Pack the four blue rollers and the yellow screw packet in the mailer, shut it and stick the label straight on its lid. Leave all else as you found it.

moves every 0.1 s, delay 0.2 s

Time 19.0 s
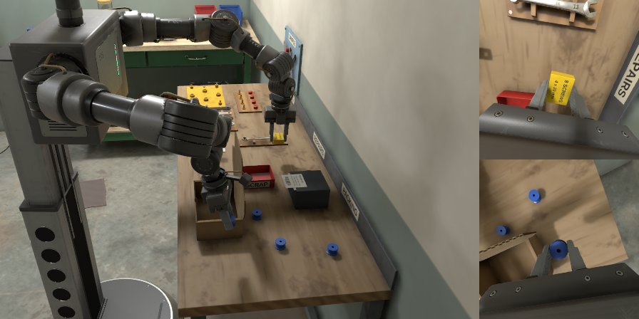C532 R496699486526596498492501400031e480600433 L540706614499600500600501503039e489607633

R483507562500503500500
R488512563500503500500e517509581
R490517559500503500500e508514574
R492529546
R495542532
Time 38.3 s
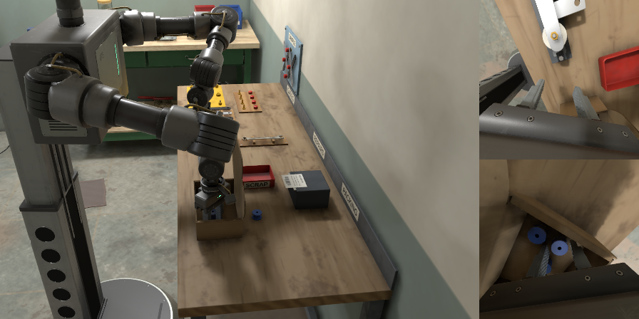C532 R485722512500600500439500421041e489619461 L472702584499600500592501461056e489604635

R506441480501499502500
R510445470502498503500
R513450464502498504500
R518452462502498504500
R523456464502497504500
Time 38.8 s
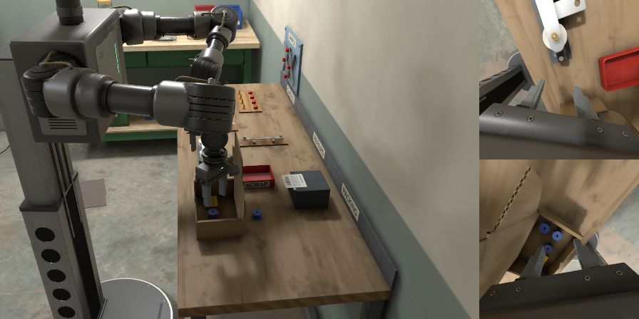C532 R487694505498600502440500420056e487597450 L472702584499600500592501461056e488604635

R536465474503497504500
R548478484503497505500e497485502
R557495498503497505500
R557508510502497504500
R545522525502498504500 L501500501
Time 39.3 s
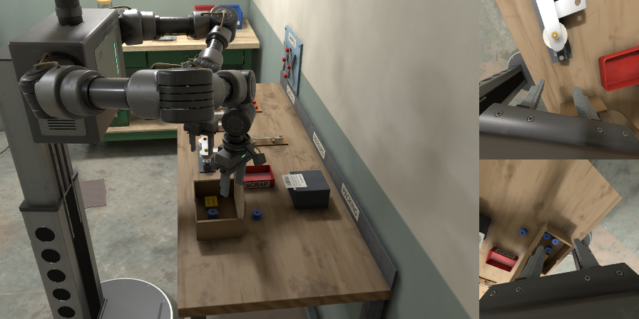C532 R502675490491599506443500418056e480584437 L471702584499600500592501461056e489604635

R529532536502498504500
R511539544502497503500
R500542548502497502500
R494544551502498503500
R494544549502498503500
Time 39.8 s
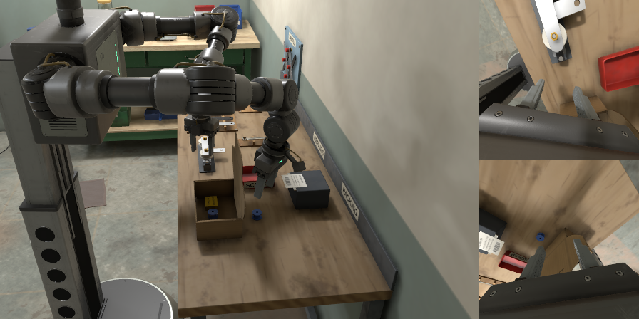C532 R521685502483598510447500415056e489593458 L472702584499600500592501461056e489604635

R495548542502498503500
R496551533
R497545521501499501500
R498533509
R499519502
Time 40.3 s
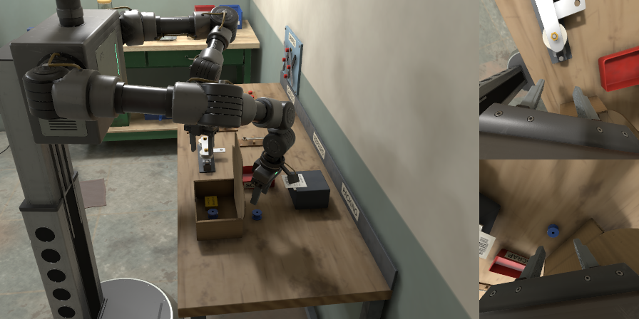C532 R519708524477597512450499413056e492611479 L472702584499600500592501461056e489604635

hold
hold
hold
R500510502
R499521503
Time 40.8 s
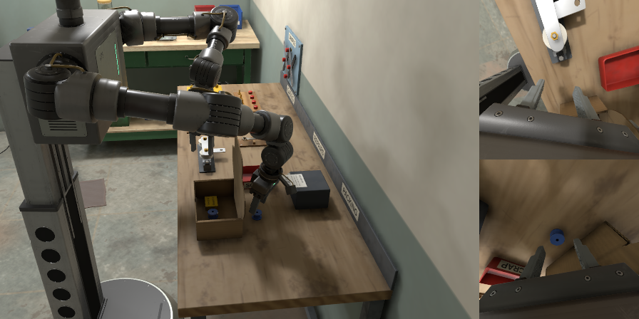C532 R518717527477597513451500413056e491618484 L472702584499600500592501461056e489604635

R498526503
R500522501
R500514500
hold
hold
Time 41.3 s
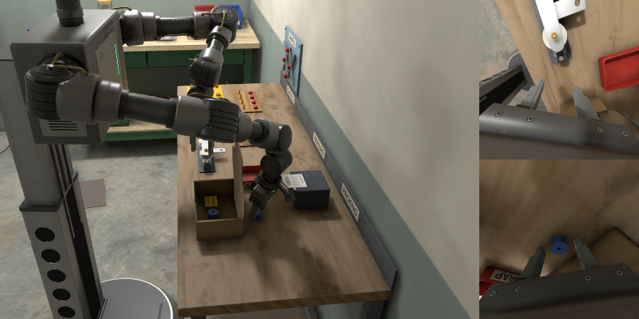C532 R518725528477597513451500413056e490625488 L472702584499600500592501461056e488604635

R500499499500500500468
hold
hold
R500500500
hold
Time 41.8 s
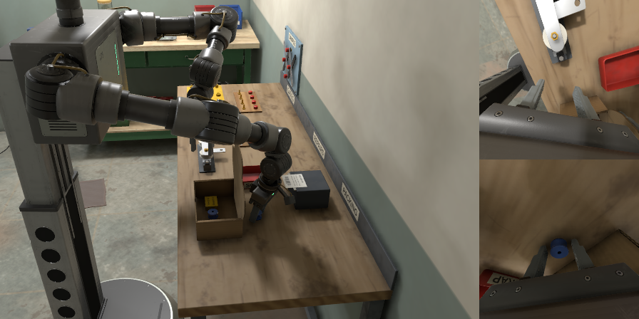C532 R518727527477597513451500413040e490626489 L472702584499600500592501461056e489604635

hold
R500498500500500500493
R500489500500500500504
R500476500
R500462500e506468485
R500454500
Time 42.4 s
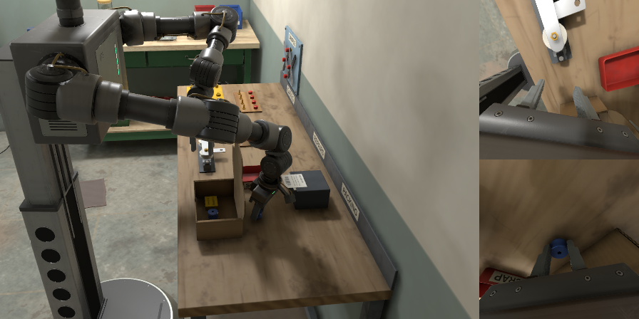C532 R518724527477597513451500413031e490625488 L472702584499600500592501461056e489604635

R499458500
R499469500
R500484500
R500494500
hold
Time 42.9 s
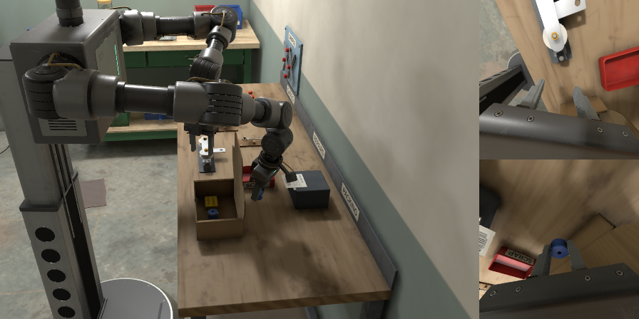C532 R518706527477597513451500413031e492610482 L471702584499600500592501461056e489605635

hold
R500500500
R500494495500504500500
R501484486500510500500
R503471474500517499500
R503461463500523500500
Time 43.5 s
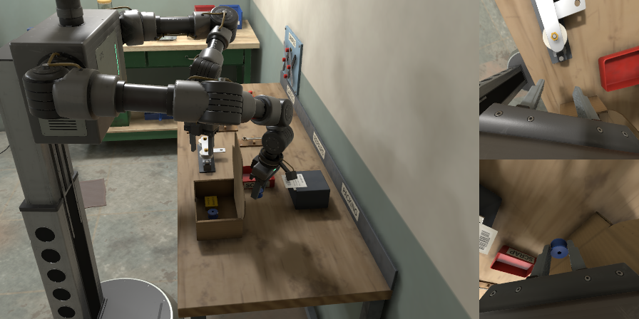C532 R518704526478597513448500415031e492609481 L472702584499600500592501461056e488604635

R503454456500528500500
R503452455501530500500
R497454456501531500500
R487458459500533501500e475481440
R473467465500535501500e470487440
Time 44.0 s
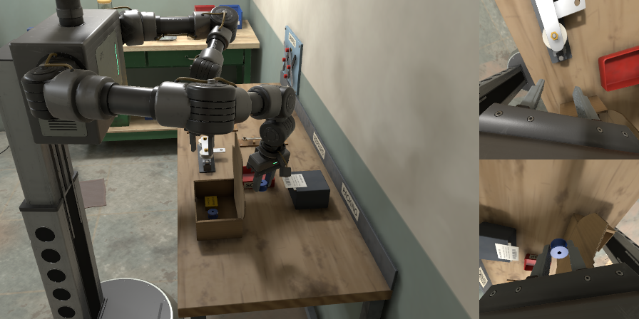C532 R520684507487597522417501445031e489599454 L472702584499600500592501461056e489604635

R456479474500536501500e467495442
R445494487500536501500
R443507501500535501500
R455521518500535501500
R472531534501536501500
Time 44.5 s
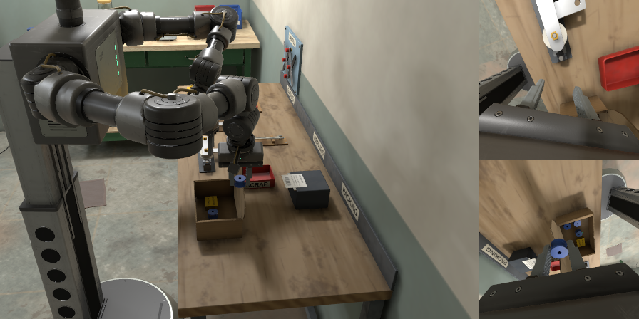C532 R502673494501597526400501502031e474595425 L471702584499600500592501461056e488604635

R489538545501534501500
R500541549500532500500
R506542549500530500500e529529561
R507543548500530500500e524531564
R506547541500526500500e516534556
